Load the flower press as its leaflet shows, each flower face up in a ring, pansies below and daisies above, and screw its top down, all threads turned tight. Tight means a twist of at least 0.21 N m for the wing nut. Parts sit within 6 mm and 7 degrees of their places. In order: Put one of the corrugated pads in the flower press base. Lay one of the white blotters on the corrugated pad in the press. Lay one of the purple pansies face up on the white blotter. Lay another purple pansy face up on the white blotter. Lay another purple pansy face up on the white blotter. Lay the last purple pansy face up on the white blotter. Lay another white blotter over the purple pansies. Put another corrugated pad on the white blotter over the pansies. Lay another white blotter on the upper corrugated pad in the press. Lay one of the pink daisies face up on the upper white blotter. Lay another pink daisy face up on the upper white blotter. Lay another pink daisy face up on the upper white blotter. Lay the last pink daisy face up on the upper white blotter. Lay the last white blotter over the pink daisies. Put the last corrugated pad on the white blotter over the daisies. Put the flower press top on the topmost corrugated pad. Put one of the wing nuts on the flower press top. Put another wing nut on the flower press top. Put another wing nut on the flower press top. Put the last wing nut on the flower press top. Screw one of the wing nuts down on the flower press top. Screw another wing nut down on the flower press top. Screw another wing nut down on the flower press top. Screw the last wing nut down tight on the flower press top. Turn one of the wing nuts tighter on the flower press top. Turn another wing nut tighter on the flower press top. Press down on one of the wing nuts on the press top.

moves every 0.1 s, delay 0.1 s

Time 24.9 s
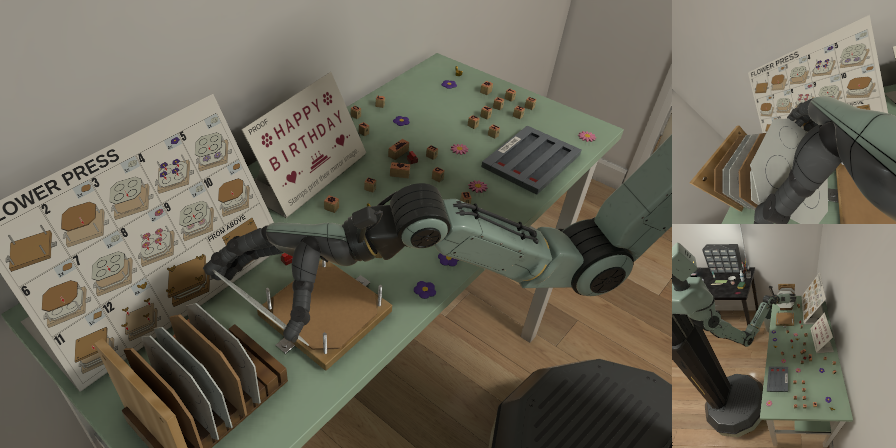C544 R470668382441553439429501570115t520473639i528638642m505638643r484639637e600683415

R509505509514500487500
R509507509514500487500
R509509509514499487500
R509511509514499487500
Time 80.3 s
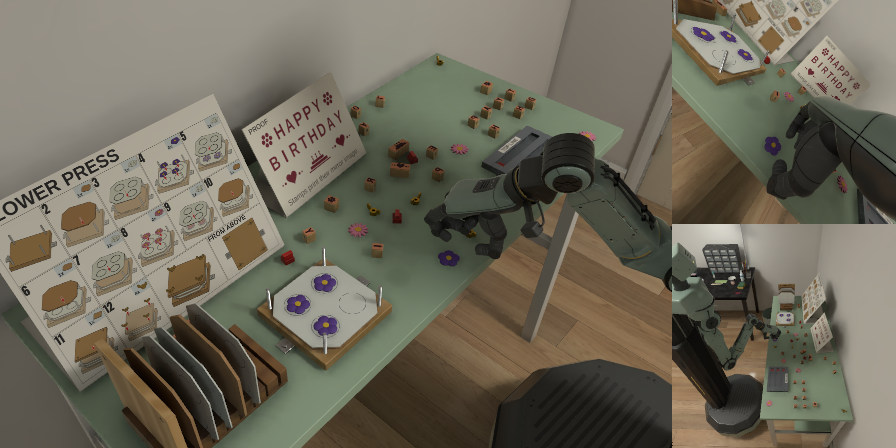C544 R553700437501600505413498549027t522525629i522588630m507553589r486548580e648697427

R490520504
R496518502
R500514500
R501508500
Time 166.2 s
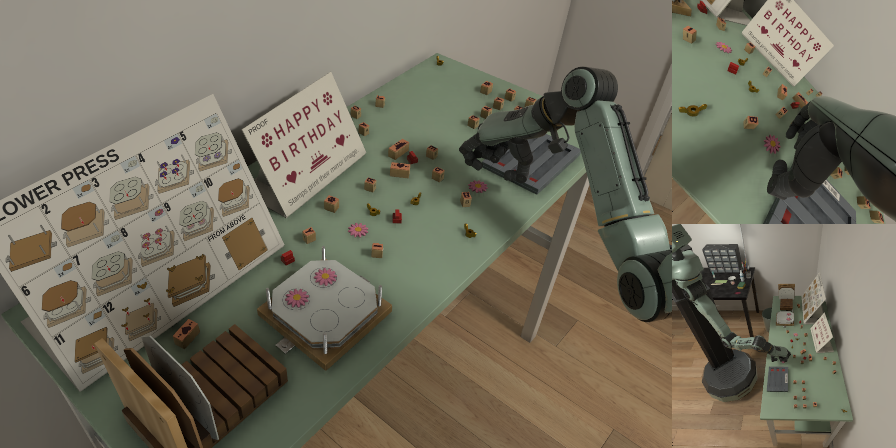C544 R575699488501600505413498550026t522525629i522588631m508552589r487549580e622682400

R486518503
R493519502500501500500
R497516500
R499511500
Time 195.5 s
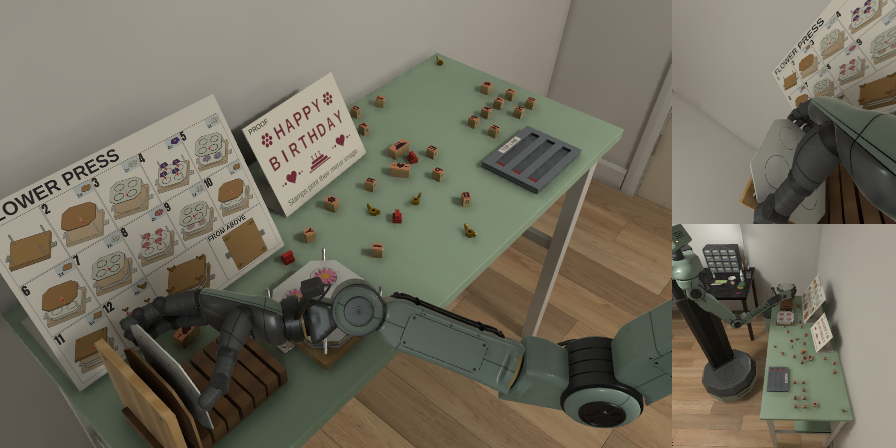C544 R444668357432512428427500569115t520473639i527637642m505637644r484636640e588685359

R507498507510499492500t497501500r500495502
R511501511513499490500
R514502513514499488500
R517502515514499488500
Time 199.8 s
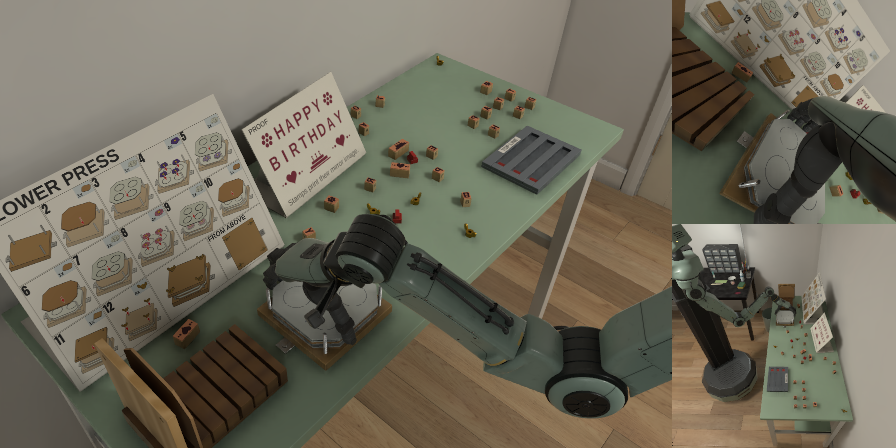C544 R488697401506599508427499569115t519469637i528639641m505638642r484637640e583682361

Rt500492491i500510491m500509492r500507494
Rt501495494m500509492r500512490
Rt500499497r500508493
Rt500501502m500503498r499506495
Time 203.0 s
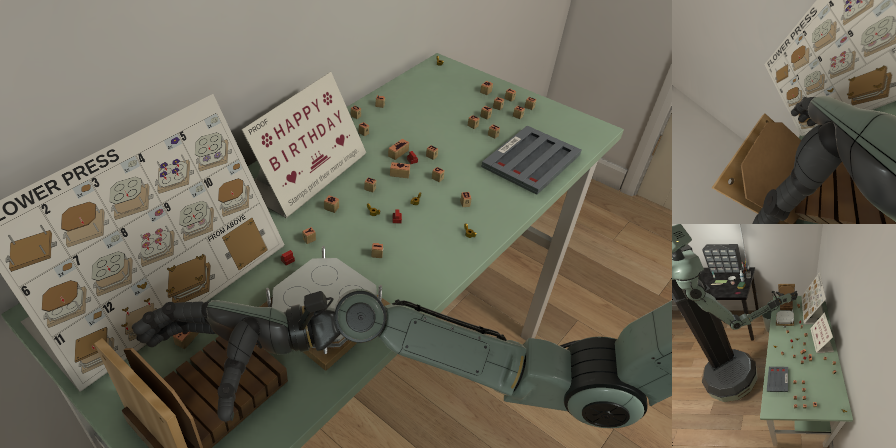C544 R445679358432515428427500568115t520463633i528649632m505649634r483650629e590686360

R486501485
R491500490
R497500496
hold
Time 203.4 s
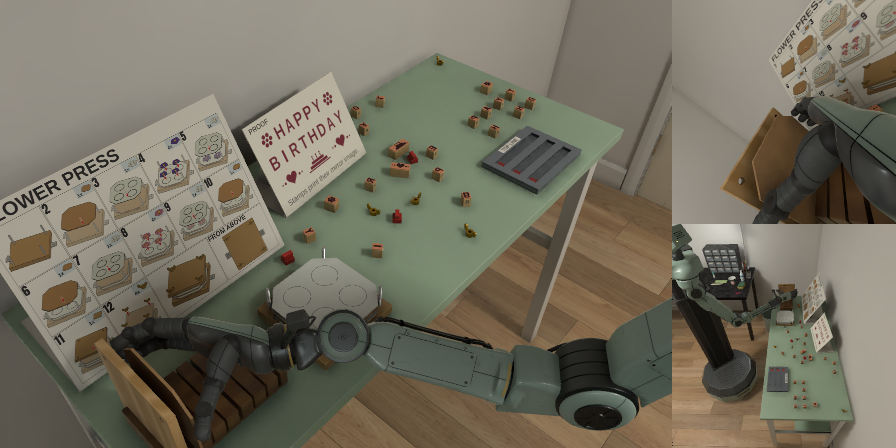C544 R439679352432512428427500569115t520463633i528649632m505649634r483650629e585684358

hold
R499500498t500504503i499496503m500496503r500496503
R498500496t500508505i499493506m500493506r500493506
Rt500511507i500490508m500490508r500490508
Rt500507506i500489509m500489508r500489509
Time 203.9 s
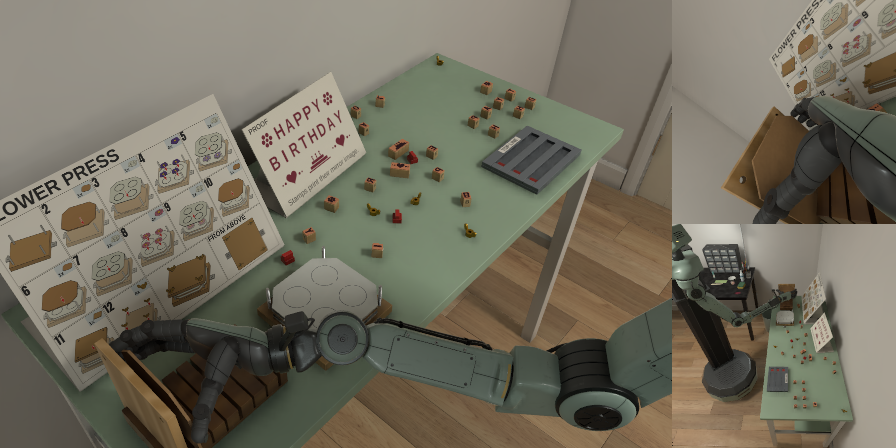C544 R439679352432512428427500569115t520466635i527646635m505646637r483647632e585684358

Rt500499500i500501499m500502498r500496503
Rt500500499i500500498m500504496
Rt500502499i500500497m500504495r500501498
Rt500506503i500495502m500497501r500498501
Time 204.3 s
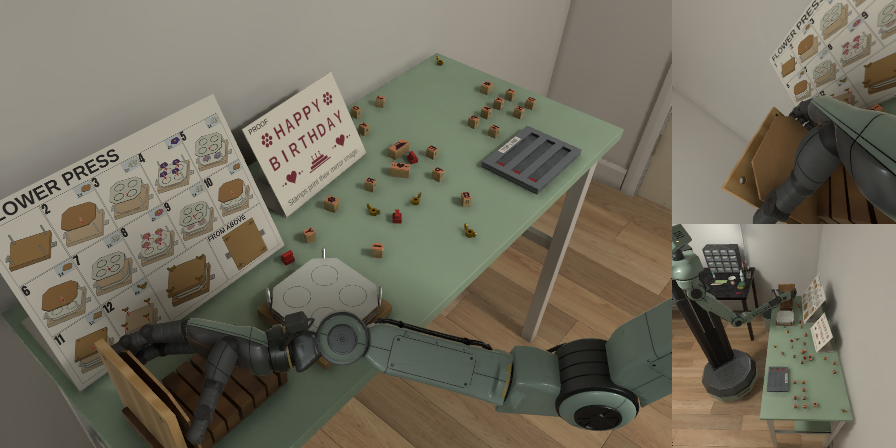C544 R439679352432512428427500569115t520468637i527642638m505642639r483640637e585684358

Rt502507504r500498501
Ri500495503m500496503r500498501
Rt500506503m500497502r500498501
Ri500495503
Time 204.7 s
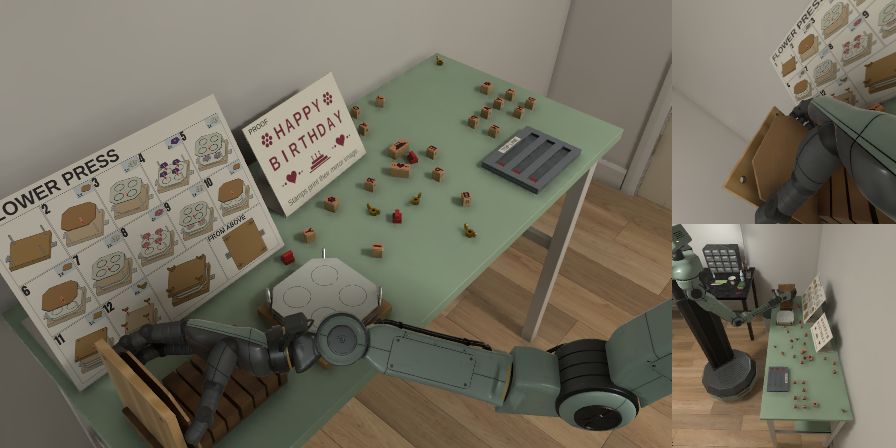C544 R439679352432512428427500569115t519471638i527640639m505639640r483640637e585684358

Rt500506503
Rt500507503i500494504m500497502r501498501
R500499499r501497501
R500496500
R501491500
R501485501
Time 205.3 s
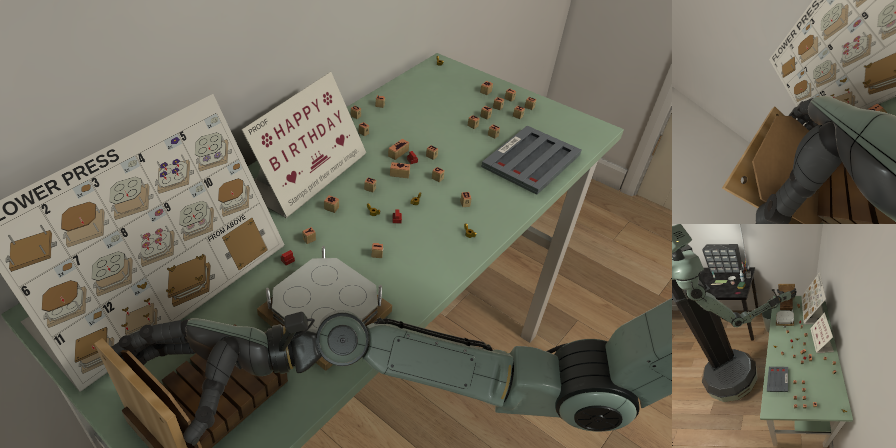C544 R439678352431512428428500569115t518472639i527641640m505638642r484639638e585684357

R501484501
R501490501
Rt498507502r500498501
R500500500
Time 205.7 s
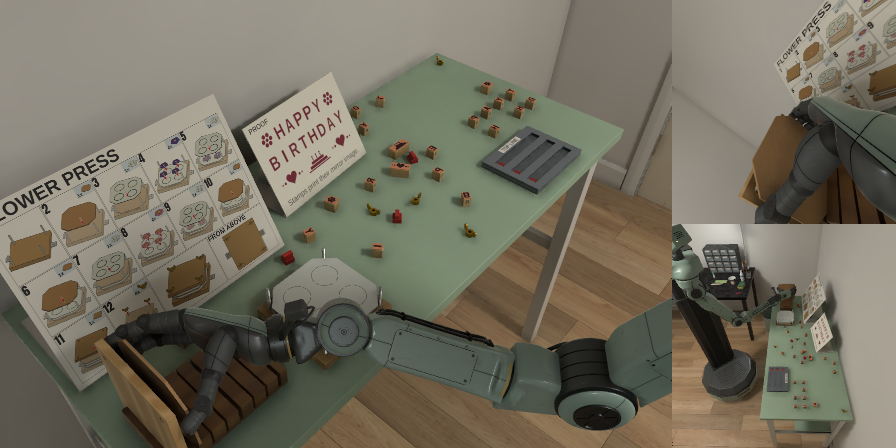C544 R439673352432512428427500569115t519473639i527641640m505639642r484639638e585684358

hold
R500498500t498505502r500496501
R500494500
R501489500
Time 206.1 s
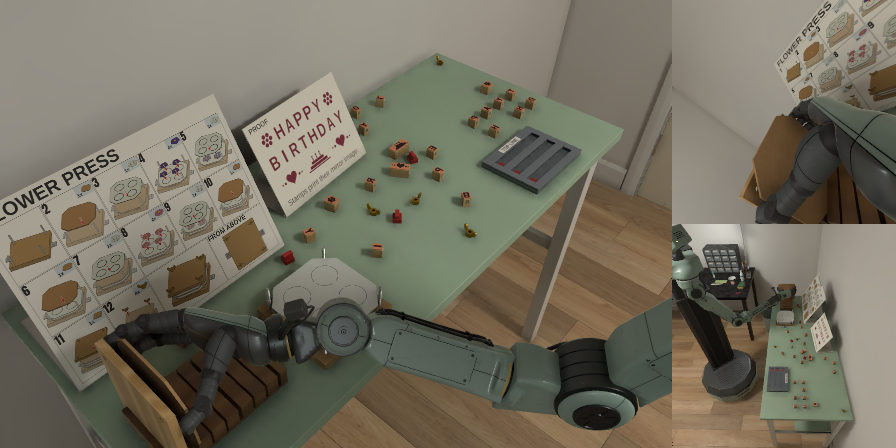C544 R439673352432512428427500569115t518474639i527641640m505639642r484639638e585683358

R501486500
R501487501501500499500
R503493504505500496500
R507499507510499492500
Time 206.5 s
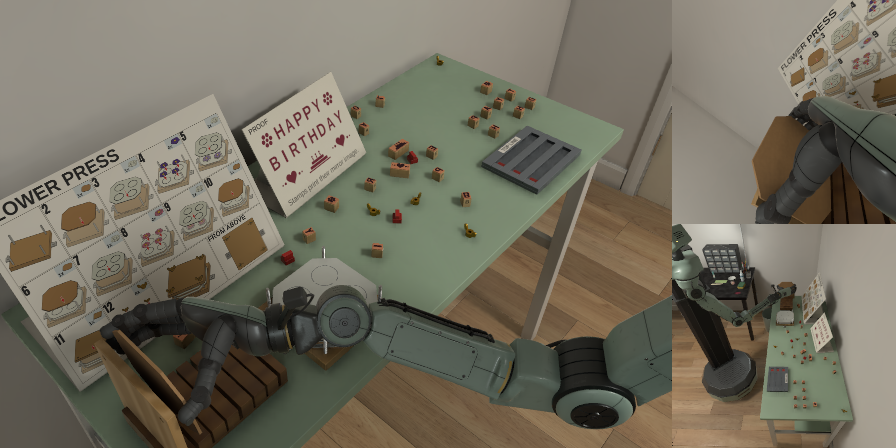C544 R440668353432516428427500569115t518474639i527641640m505639642r484639637e584683358

R512501512512499490500t497505502i501493503m501497501
R516502516513500488500
R519503517514500487500
R519502517514500487500
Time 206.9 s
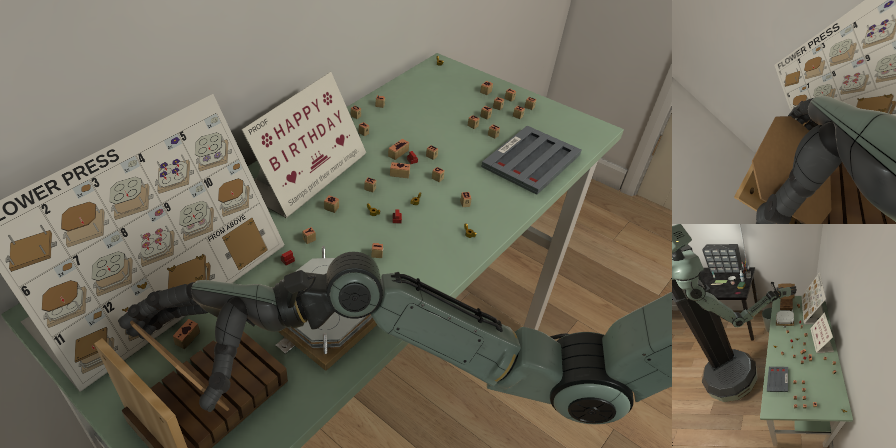C544 R447670359437541434427499569115t517473639i528641640m506639642r484639637e584683360

R519502518513500487500
R520503518513499487500
R521503518514499487500
R520503518514499487500t499505501i499494502r500496502
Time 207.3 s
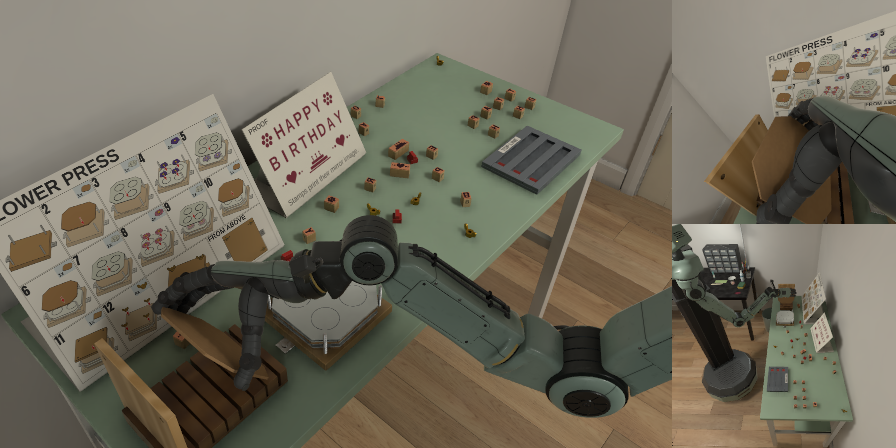C544 R455672367446562443427499569115t517473639i528641640m506639642r484639637e583682362

R520503519513500487500
R520504519513500486500
R520506519514500486500m500497500r500494502
R520508519514499487500
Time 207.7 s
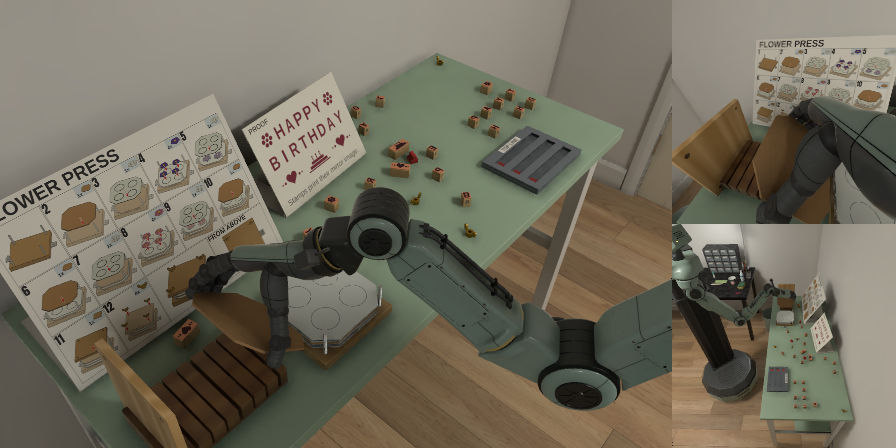C544 R465674376460581458428500569115t518474639i527641639m506639642r484640637e581680363

R520509519514499487500
R519510520514499486500
R519512521514500486500
R520514521514500487500
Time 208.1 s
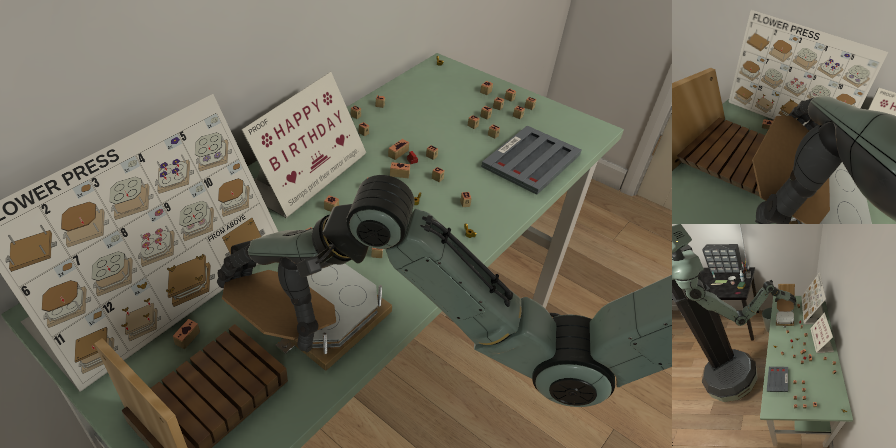C544 R474679386477594476427500569115t518474639i527641639m506639641r484639637e579679364

R520514520513499487500
R519514520513499487500
R517513518512500488500
R515511515510500490500
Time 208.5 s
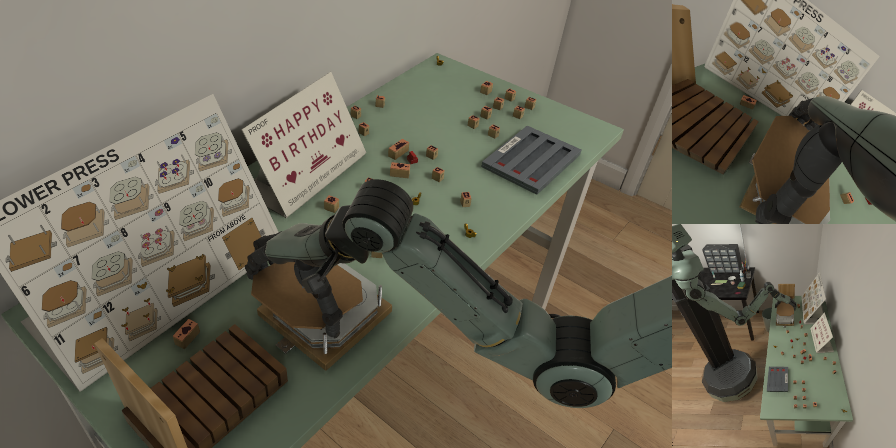C544 R485686397497600497427500569115t518474639i527641639m506639641r484639637e579679363

R511508511508500493500
R508506508505500495500
R504503504503500497500t496503501i501493503r500495502
hold
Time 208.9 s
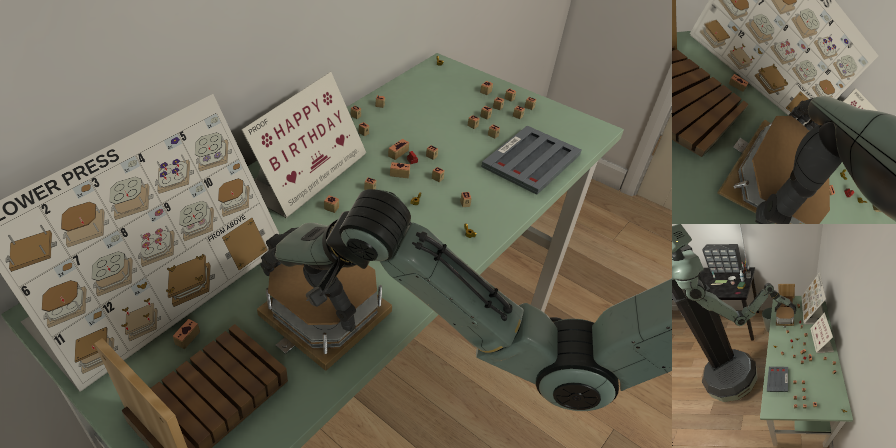C544 R489689401505600505427500569115t518474639i527641639m506639641r484639637e580680363

hold
R500501500501499500500
R501504500501499501500
R502511500
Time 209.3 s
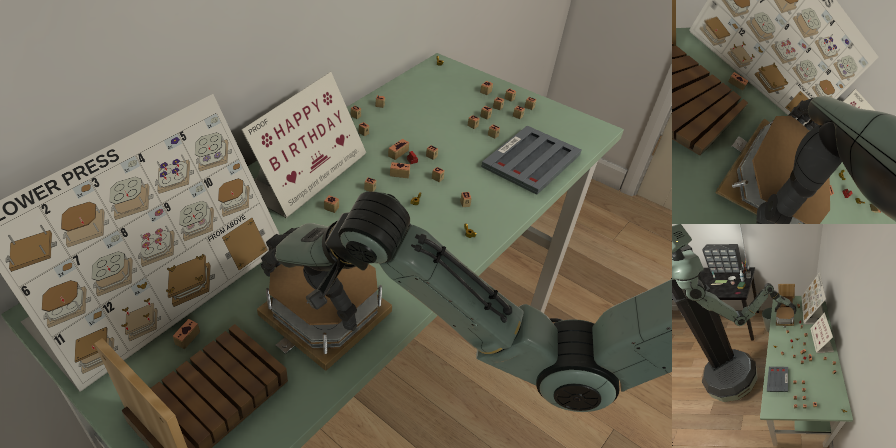C544 R489690401505600506427499568115t517474639i528641639m506639641r484640637e580680363

R501516500
R500516500
R500513500
R500507500
